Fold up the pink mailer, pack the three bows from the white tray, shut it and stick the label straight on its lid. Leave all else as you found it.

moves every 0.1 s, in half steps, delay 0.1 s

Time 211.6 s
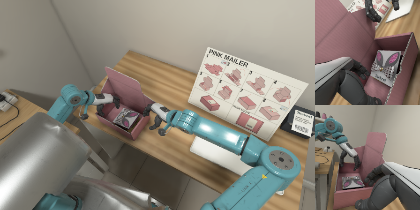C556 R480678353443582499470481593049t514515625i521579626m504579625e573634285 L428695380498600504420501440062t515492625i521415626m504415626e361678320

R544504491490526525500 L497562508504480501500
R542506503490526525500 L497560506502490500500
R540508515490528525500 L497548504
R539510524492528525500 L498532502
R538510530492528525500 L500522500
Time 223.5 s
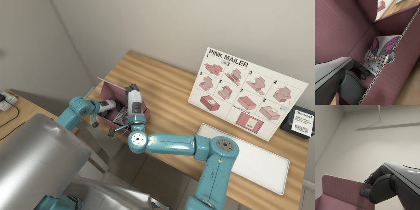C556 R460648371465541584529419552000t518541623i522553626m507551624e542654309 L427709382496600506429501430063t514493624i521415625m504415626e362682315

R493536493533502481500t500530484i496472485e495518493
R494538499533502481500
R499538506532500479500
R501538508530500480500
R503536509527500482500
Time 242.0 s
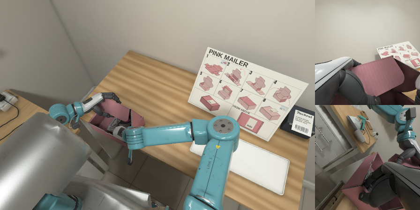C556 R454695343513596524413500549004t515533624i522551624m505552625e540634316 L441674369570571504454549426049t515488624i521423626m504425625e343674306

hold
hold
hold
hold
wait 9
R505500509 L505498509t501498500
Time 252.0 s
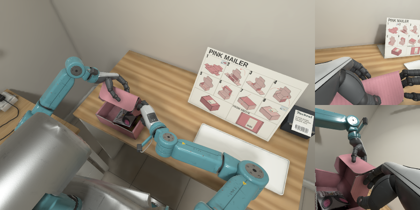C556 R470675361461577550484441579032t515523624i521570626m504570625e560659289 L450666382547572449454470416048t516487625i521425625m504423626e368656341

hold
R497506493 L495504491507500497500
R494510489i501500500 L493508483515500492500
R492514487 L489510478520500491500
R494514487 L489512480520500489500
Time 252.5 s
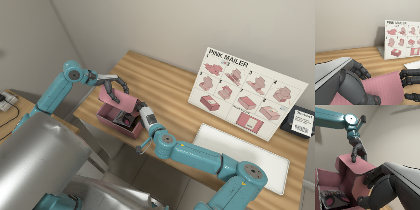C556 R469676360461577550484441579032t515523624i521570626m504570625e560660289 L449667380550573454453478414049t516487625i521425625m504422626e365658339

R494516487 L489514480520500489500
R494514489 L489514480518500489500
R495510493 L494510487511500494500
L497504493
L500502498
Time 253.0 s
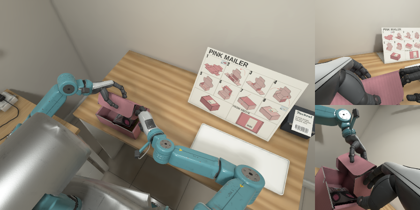C556 R468679357461577550484441579032t515523624i521570626m504570625e559663287 L447669376556575465452495412048t516487625i521425625m504422626e356664331

Lm500503499
R498500500 L498504498502500498500
R497508495 L495510491509500493500
R494516489i499500500 L491518482518498489500
R494522487 L489522478524498488500t500497500
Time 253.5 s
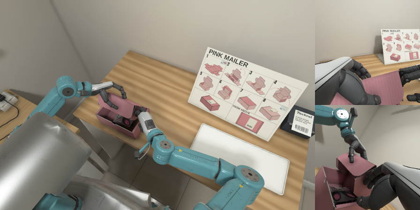C556 R467681356461577550484441579032t515523624i521570626m504570625e558664287 L446670375558575469452500412048t516487625i521425625m504422625e355665329

R494522489 L489522478526500488500
R500522490 L489524480524500488500i500501500
R506518487i501500500 L491526480525498486500
R521512481 L491528480525498486500
R538506478t500502500i500498500m500498500e534484467 L491528482525500486500
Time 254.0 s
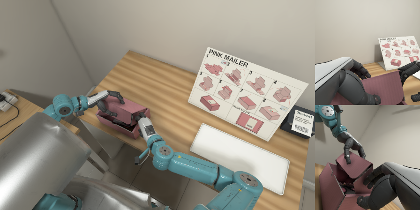C556 R467686353461577550484441579032t515523624i521570626m504570625e558668283 L444676370568572487455526415047t516486625i521426625m504422625e346671315

R558502479500504498500t500503500i500497500e543476458 L492528485527500486500t500498500i500499500
R574500482503510496500t501511498i499492498m500496499e545472449 L494530485527500486500t500499500
R585500486503514494500t500501500i500498500m500499500 L494532485525500486500
R595500487503518492500i500501500 L494530487520498489500m500502500
R599500490503520492500 L492520485502498500500t500499500m500501500
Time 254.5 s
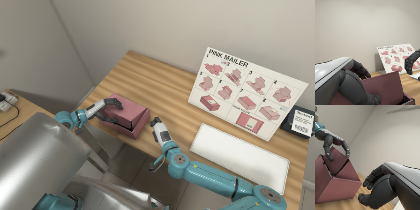C556 R489686348469578555490440579024t516528624i521565625m504567625e571660267 L442683366577564504461552424048t515487625i521425625m504422625e340673301

R599502490504520490500 L491508482482500509500t501500500m500500499
R599502490504520490500i500501500e531454444 L489508482478500511500t500501500i500499500m500500499
R599500490504522490500e529450448 L489516482485500508500t500502500i500498500
R599500490504522490500e522452451 L490524484t500503500i500497500m500499500
R599502490504520490500e518454452 L492526485t500506500i500492500m500497500
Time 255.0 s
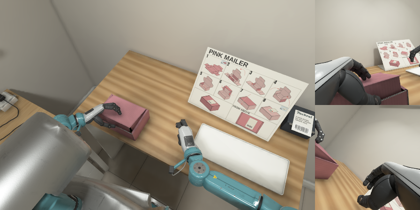C556 R513686345485578561499438578027t515526624i521567625m504568625e578650254 L439686362573568496458540419052t516488625i521424625m504417625e339673299

R601502490504520490500e515452456 L494526487t500509500i500488500m500492500
R601500492504520490500 L496524489t500507500m499493500
R599500492503522492500 L495524491m499494500
R599502490505522493500 L495518493i500497500
R599502490506520491500 L495488493498500502500
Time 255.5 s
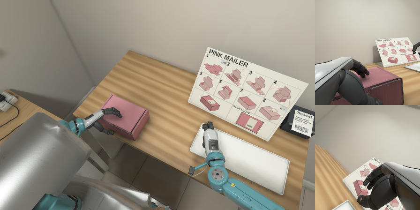C556 R543686342504576565509435575027t515526624i521567625m504568625e582636241 L438693358573568496458540419072t516496625i521411625m504407625e336672296

R601502490504520490500 L495458493493500505500
R601502490504522490500 L498448498485502508500m500503500
R599500492504522490500 L503458505476502512500
R599502492504520490500 L506466511471502516500
R599502492504520490500 L506470513471502518500m500502500
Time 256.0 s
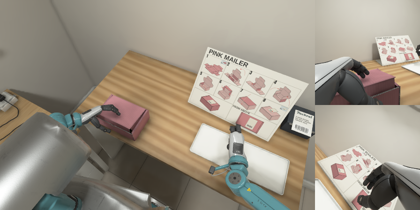C556 R571686340523572565517431570027t515526624i521567625m504568625e582628237 L437683358566573484454523414072t516496625i521410625m504409625e337670303

R601502490504522490500 L505474517479506515500
R599502490503522492500 L507476521488510512500t499499499i500504500m500503500
R599500492503520492500 L510478528501516508500t499497499i500506500m500505500
R599500492504520490500 L511480532512522504500t500496500i500506500m500505500
R599502492504520490500 L511484534518526501500t500494500i500506500m500505500
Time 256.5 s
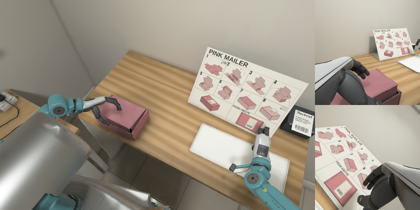C556 R595686337538568562524428565027t515526624i521567625m504568625e582626236 L439677363557577472445511418066t515495624i521415625m504413625e342667315

R599502492504522490500 L510486536522528500500t500494500i500505500m500505500
R599502490504522490500 L512484538525528498500t500495500i500505500m500505500
R599502490504520490500 L512486540525528498500t500495500i500505500m500505500
R599502492504520490500 L512488538525528498500t500495500i500505500m500505500
R592502493503520492500 L512486538525528498500i500505500m500505500
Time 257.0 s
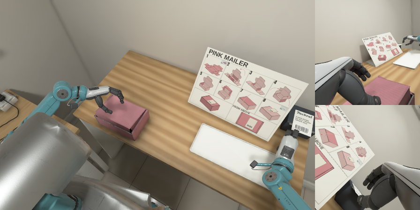C556 R625687334556562555529423557027t515526624i521567625m504568625e582631238 L442673374550583475424528441049t515486624i521423625m504421625e352666326

R558500495503514494500 L510486538525528498500t500496500i500504500m500505500
R521500497 L510486538525528498500t500496500i500504500m500505500
L510486536525526498500t500496500i500504500m500505500
L512486536524526500500t500496500i500504500m500505500
L512486538524528500500t500496500i500504500m500505500
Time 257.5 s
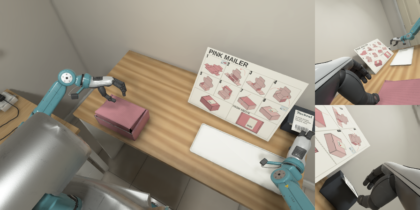C556 R633687333561559552530421554027t515526624i521567625m504568625e582633240 L445669384546587482413540470037t515481624i521429625m504429625e362663335

L512486538525528498500t500496500i500504500m500505500
L510486536527528498500t500496500i500504500m500505500
L510486536526528500500t500496500i500504500m500505500
L510486538524528500500t500496500i500504500m500505500
L510488536522526500500t500496500i500504500m500505500
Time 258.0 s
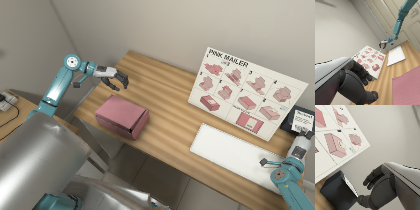C556 R633687333561559552530421554027t515526624i521567625m504568625e582633240 L447666395544589490410544503025t516475624i521435625m504437625e375655344

L507492521514516498500t500496500i500504500m500505500
Lt500496500i500504500m500505500
L500500500502500500500t500495500i500504500m500505500
L500500500t499495500i500504500m500505500
Lt499495500i500505500m500505500
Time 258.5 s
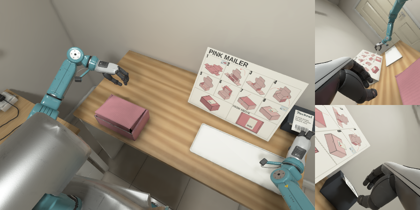C556 R633687333561559552530421554027t515526624i521567625m504568625e582633240 L448665397544590493411544513013t516470624i521440625m504443625e379652346

Lt500495500i500505500m500505500
Lt500495500i500505500m500504500
Lt500495500i500505500
L499502496t500495500i500504500
L488512464500506500500t500495500i500503500
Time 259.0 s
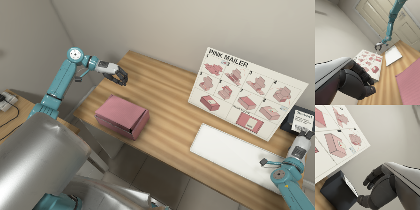C556 R633687333561559552530421554027t515526624i521567625m504568625e582633240 L448665397543590493411544512000t515462624i521448626m504449625e378652346

L476526425500512500500t500495500
L471534404500516500500t500496499i500503499m500501499
L472534400500518500500t501486495i499510496m501505498
L473536404498516500500t502482492i499514494m501506497e441538452
L474540413498514500500t501489496i499508497m500503499
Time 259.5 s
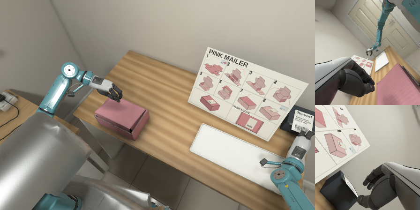C556 R633687333561559552530421554027t515526624i521567625m504568625e582633240 L442672377542590489413544523000t515458624i521449625m504451625e367662337

L478546434t501498499i499503499m499500500
L487552457t500500499i499502499
L493550479498502500500i500502499
L497544491i500502499m501500500
L501536496500502500500
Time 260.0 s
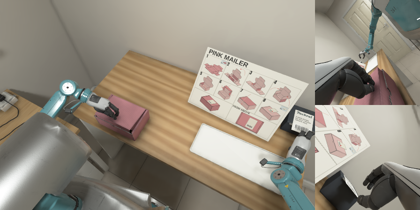C556 R633687333561559552530421554027t515526624i521567625m504568625e582633240 L438684364542590486414544527000t514459623i522449625m504451625e357670326

L500528498
L500522500
L500520500
Lt501493498i499505498m500502499
L502508500t501494499
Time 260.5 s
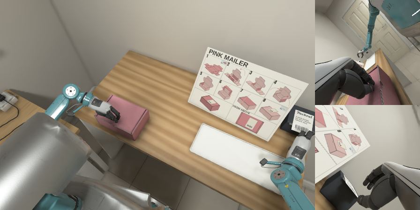C556 R633687333561559552530421554027t515526624i521567625m504568625e582633240 L438690364542590486415544527000t515457623i521449625m505451625e358672325

R500500502 Lt502482493i498514494m500506497
Lt504472485i498521489m500510494
Lt504471483i498523488m501511494
Lt504478488i499518491m501508496
Lt506474484i499522488m503508495
Lt506474485i499522488
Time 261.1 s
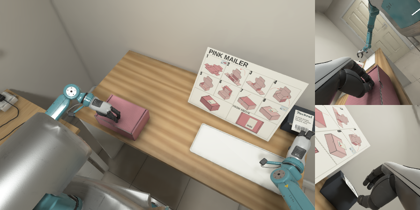C556 R633687334561559552530421554027t515526624i521567625m504568625e582633240 L438690363542590486415544528000t513453621i520449625m502453623e358672325

Li499523488
L500494498m498509495
L498482500t504473485
L497468504
L497460508t505473485i497523488
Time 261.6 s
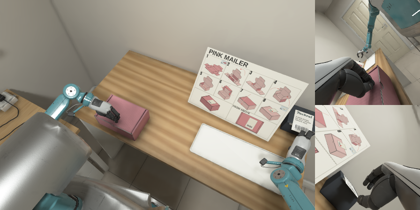C556 R633687334561559552530421554027t515526624i521567625m504568625e582633240 L438688364542590486414544527000t515453621i522449625m505452624e358671325

L494452509
L494448511
L496462510
hold
Lt504476486i497521489m500508495
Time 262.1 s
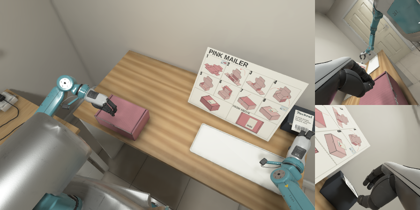C556 R633687334561559552530421554027t515526624i521567625m504568625e582633240 L437677366541590486414544528000t514453621i522450625m505452624e358667329

Lt503483491i498516492m499505497
R502502502 Lt501490495i499511496m498503499
R515522523511500494500e495538530 Lt500498498i500505498m498500500
R527542545522500487500 Lt500505500i501501500m499497502
R523538546518500489500
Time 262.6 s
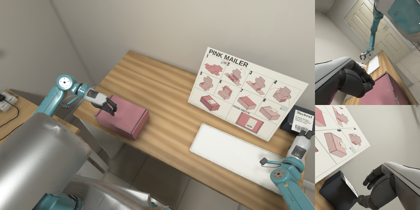C556 R634688335562557554529419551027t515526624i521567625m504568625e582637242 L437677366542590486414544527000t514454621i523449626m503452624e358667329

R515524531509500495500 Lt500504500
R513506522 Li500501500
R511504520 Lt501497499i500503499m500501499
R511504520 L500500500t502483493i499512494m501506496
R511502518 Lt504472486i498519490m502510494
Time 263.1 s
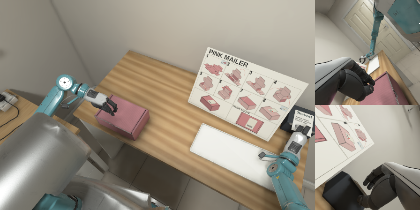C556 R639694344564549559525414544027t515526624i521567625m504568625e578649253 L437677366542590486414544527000t514459621i522450626m503450626e358667329

R506500511 Lt503477488i497515492m501508495
Lt502488494i498506497m501505497
R500500500 Lt503496498i503502500m501503499
Rt500501500i500498500m500498500 Lt502504501i504496502m502501500
Rt500504500i500496500m500495500 Lt500508502i502494503m501500501
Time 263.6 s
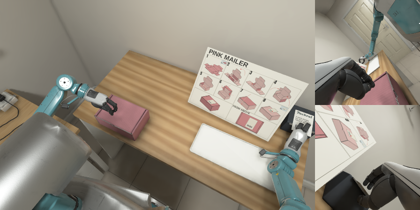C556 R640694347565549559525414544027t515526624i521567625m504568625e578651255 L437677366542590486414544527000t513452619i523453624m503450625e358667329

Ri500496500m500495500
Rt500504500i500495500m500495500
Rt500504500i500495500m500495500 Li499500500
Ri500495500m500495500 Lt500491496i498509497m500504498
Rt500503500i500495500m500495500 Lt503477489i497517492m501508495
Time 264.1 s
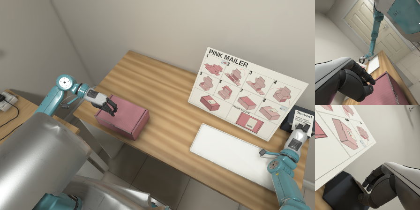C556 R640694347565549559525414544016t515531624i521562625m504561625e578651255 L437677366542590486414544527000t513459621i524448626m503450626e358667329

Rt500503500i500495500m500495500 Lt504471484i496521488m502511493
Rt500504500i500495500m500495500 Lt503479490i499515492m502508495
Ri500499500m500494500 Lt504487494i504508496m501506497
Rt500504500i500500499 Lt503495497i503501500m501504498
Rt500504500m500499499 Lt502503501i503496503m500501500
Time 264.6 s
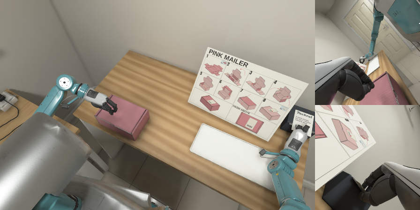C556 R640694347565549559525414544005t516535624i521557626m504554626e578650255 L437677366542590486414544527000t510454619i520456623m503449625e358667329

R500500500t499504500i500501500 Lt500506501i501492503m501500500
R502484500t500504500
R502462502t500505500 Lt500504501
R502448500t500501500i500499500 Lt500498500i499502500m500502500
R498448498t500503498i500496498m500498499 Lt501485494i498512495m501506497
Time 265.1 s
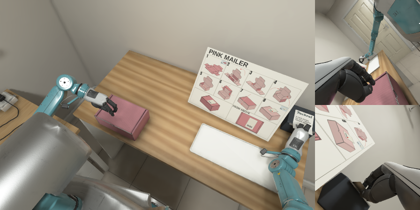C556 R640690347565549559525414544001t515540624i521558626m504554625e579648254 L437677366542590486414544527000t512458620i524449625m503449625e358667329

R493448491t501507497i500494498m500497499 Lt499509502i499499501m500499501
R491448482t501508497i500494498 Lt499509502m500499500
R488450476m501497499
R485452469 Lt500505502i498498501
R481454467 Lt501502502i499500500
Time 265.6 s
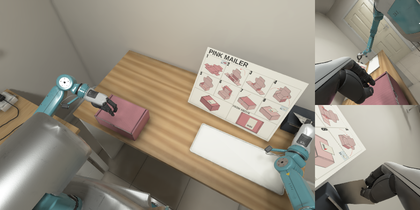C556 R639676344565549559525414544000t516542623i521555625m504553625e582638246 L437677366542590486414544527000t511464621i523449626m503449626e358667329

R481458465t500507497m500496498 Lt502501502
R487474478 Lt502499501m501500500
R495490491 Lt502498501
Rm500497499 Lt502497500m501501500
Lt501497500
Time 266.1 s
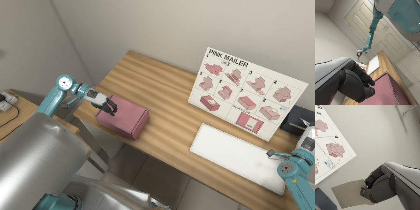C556 R635668337565549559525414544000t516542623i521554625m504552625e582628238 L437677366542590486414544527001t513465624i522450626m504449626e358667329

R496498497 L501498504t501496500
R468482485500498500500t500505499i499497499m500498499 L510488528500496500500i499500500
R434466469500496500500i499498499 L521478556500490500500t501497501
R411466473t500504499 L527470569500488500500t501496501
R404478491500498500500i500499500 L529470572500488500500
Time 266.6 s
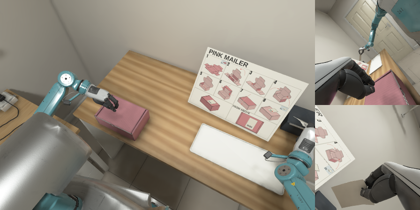C556 R626663333564549560524414544000t516542624i521555625m504552625e581620233 L440674374542590487413544524000t514461624i521449626m504450626e364664335

R399492510500498500500t500503499 L529470574500488500500t502491497i500506497m500503498
R397500524500498500500 L529470574500486500500t501497498i500503499m500501499
R394504529500496500500m500499499 L529470574502486500500t501499499i500502499
R396504532 L527470569502488500500t501497499i500503499
R396504532 L517480545502492500500
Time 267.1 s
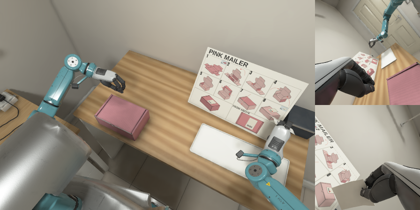C556 R598662337562549561523414545000t516542624i521555625m504552625e582626237 L447666393543590492411544514000t515460624i521449626m504450625e377654345

R394504531500498500500t500502499
R394502531 L499500504i499503499
R396504532500498500500e488572563
R396504532e483572570
R394504531500496500500e472574574
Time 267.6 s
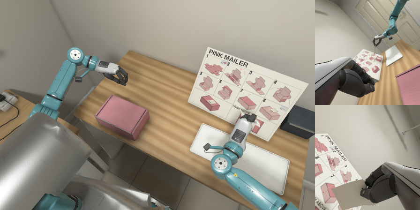C556 R570663346562549562523414545000t516541624i521555625m504552624e580645252 L449664397543590493411544512000t515459624i521449626m504450625e379652346

R394506529e462576575
R396504532e453574579
R396504532502498500500e444570582
R396504532e437562579
R396504530500496498500e426560571
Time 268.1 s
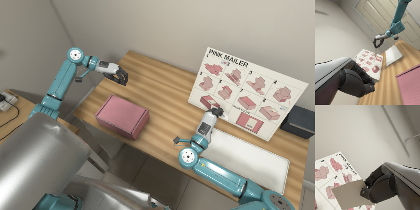C556 R542664354560549563522414545000t516541624i521555625m504552624e566664273 L449665397543590494411544512000t515459624i521449626m504450625e379652346

R396504530e410572554
R396506530500496500500e397578536
R400506530500496502500e396566530
R402506529500494500500
R404506531500494500500
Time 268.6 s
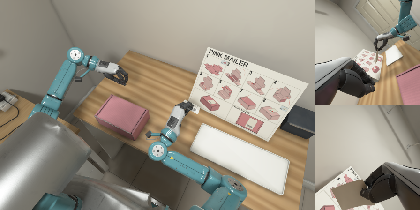C556 R515665362559549564521414546000t516541624i521555625m504552624e541680285 L449664397543590494411544512000t515459624i521449626m504450625e379652346

R406506531500494500500 Li500503499
R406506529500492500500e425502540 Lt500497499
R406506529502492500500e427496539
R406506531500492500500e424494534
R404506531500492500500e420492530
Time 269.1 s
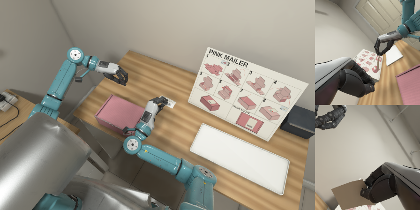C556 R489667371556548568518414547000t516541624i521555625m504552624e520681295 L449664397543590494411544512000t514459624i521449626m504450625e379652346

R404506529e424482532
R406506529500494502500e432464546
R410506528500492502500e441452551
R442504519e462464532
R479500507e486486512
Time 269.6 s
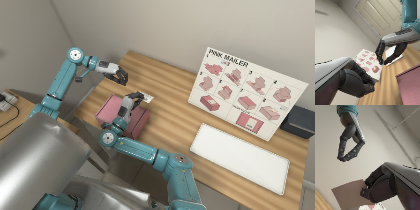C556 R466668378552548570516413548000t516541624i521555625m504552624e505675304 L449664397543590494411544512000t514459624i521449626m504450625e379652346

hold
hold
Lt501496499
hold
B499503498
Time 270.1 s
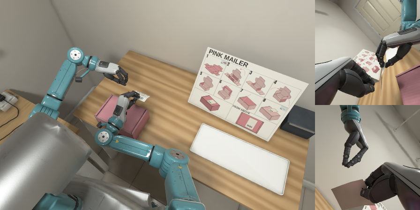C556 R464668379551549571516414548000t516541624i521555625m504552624e503673306 L449664397544590494411544512000t514459624i521449626m504450625e379652346

B495512492
B490525484
Lt501497499 B485538476
B481548471
B479553468
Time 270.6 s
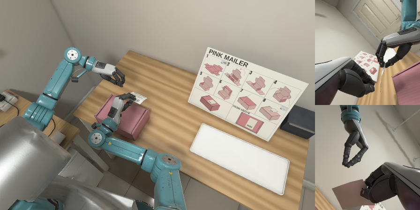C556 R456668375556549567519414547000t516541624i521555625m504552624e490673299 L443664395543590490412544518000t514459624i521449626m504450625e369652348

B480552468
B482547470
B485539475
B489528483
B494514491
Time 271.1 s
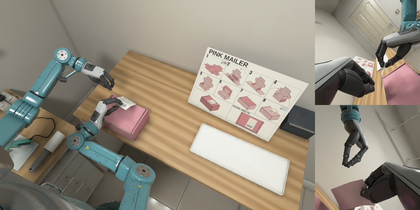C556 R444668370562549561523414545000t516541624i521555625m504552624e473673292 L433664391542590486414544526000t514459624i521449626m504450625e356652352

hold
hold
hold
hold
hold
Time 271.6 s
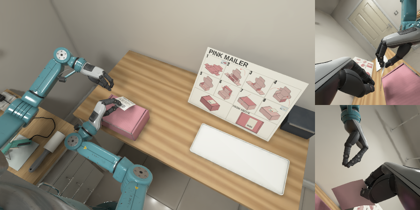C556 R444668370563549561524414544000t516541624i521555625m504552624e470673291 L433664391542590486414544527000t514459624i521449626m504450625e354652353

hold
R502502498 L498530500
R502502498500500498500 L496560501502500502500
L496576501
R500500500 L496568501502500502500
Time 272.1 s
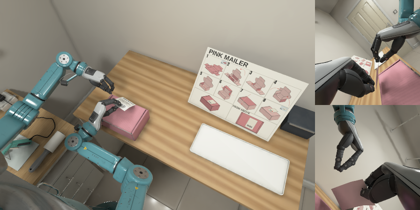C556 R444669370563548561523413544000t516541624i521555625m504552624e470673291 L432672391541590486414543528000t514459624i521449626m504450625e354655351

L498544502
hold
hold
hold
hold
R499506504495498491500
